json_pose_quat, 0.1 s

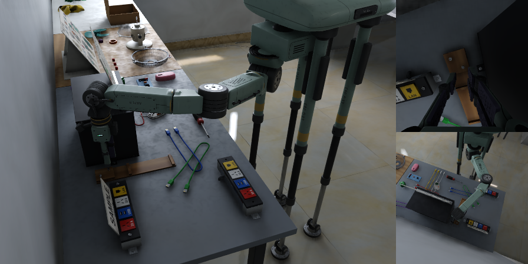R 862 -61 841, 0 0 -100, -49 -87 0, 24. Base. Camera 1108 940 1632, -43 -70 -57, -85 53 0
{"arm": {"position": [0.862, -0.061, 0.841], "rotation": [0.001, 0.967, -0.254, 0.002], "gripper": 0.024}, "base": [0.000, 0.000, 0.000]}

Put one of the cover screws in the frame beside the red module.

{"arm": {"position": [0.862, -0.062, 0.833]}}
